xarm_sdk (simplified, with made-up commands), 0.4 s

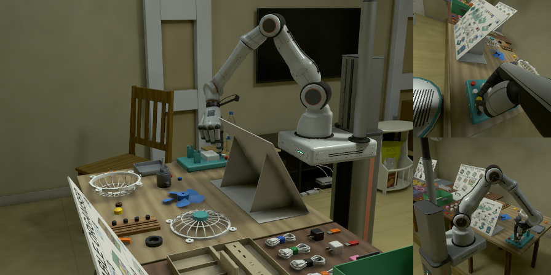R 437 -186 67, -13 9 -99, 53 85 0, 4, tips 21 47 177, 23 80 178, 10 64 89, -14 60 80, -31 59 73. Base. Camera 1085 1624 631, -30 -92 -26, -95 31 -1
arm.set_servo_cartesian([436.7, -185.8, 66.6, 179.7, -9.1, 148.1])
arm.set_gripper_position(22)
arm.move_thumb(21.2, 47.4, 176.6)
arm.move_index(22.8, 80.2, 177.7)
arm.move_middle(9.5, 64.4, 89.3)
arm.move_ring(-14.4, 60.2, 80.1)
arm.move_little(-30.9, 59.1, 72.7)
base.move(0.0, 0.0, 0.0)

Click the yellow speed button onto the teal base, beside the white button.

arm.set_servo_cartesian([436.2, -186.1, 57.9, 179.7, -9.1, 148.1])
arm.set_gripper_position(0)
arm.move_thumb(22.3, 58.7, 173.5)
arm.move_index(23.9, 71.6, 174.9)
arm.move_middle(9.4, 64.4, 89.0)
arm.move_ring(-14.7, 60.7, 79.8)
arm.move_little(-30.2, 59.1, 72.7)
base.move(0.0, -0.1, 0.0)
